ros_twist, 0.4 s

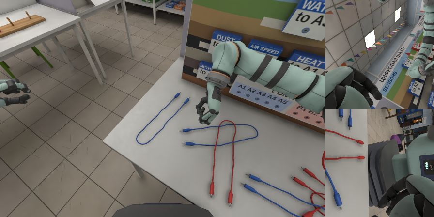R 434 -113 120, -8 51 -86, -100 -3 7, 7, tips 15 25 90, 15 54 92, 5 36 62. L 410 310 260, 54 -67 -50, 3 62 -79, 7, tips 15 -25 90, 15 -53 92, 6 -36 62. Base. Head 0 41. Camera 185 1 504, 59 0 -80, 0 -100 0

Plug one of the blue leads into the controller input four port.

right_twist: {linear: {x: 0.029, y: 0.013, z: -0.140}, angular: {x: -0.02, y: -0.13, z: 0.25}}
right_gripper: {position: 0.007}
right_thumb: {thumb_x: 0.000, thumb_y: 0.000, thumb_z: 0.000}
right_index: {index_x: 0.000, index_y: 0.000, index_z: 0.000}
right_middle: {middle_x: 0.000, middle_y: 0.000, middle_z: 0.000}
left_twist: {linear: {x: 0.000, y: 0.001, z: 0.000}, angular: {x: 0.00, y: 0.00, z: 0.00}}
left_gripper: {position: 0.007}
left_thumb: {thumb_x: 0.000, thumb_y: 0.000, thumb_z: 0.000}
left_index: {index_x: 0.000, index_y: 0.000, index_z: 0.000}
left_middle: {middle_x: 0.000, middle_y: 0.000, middle_z: 0.000}
cmd_vel: {linear: {x: 0.000, y: 0.000}, angular: {z: 0.000}}
head: {pan: 0.00, tilt: 0.00}
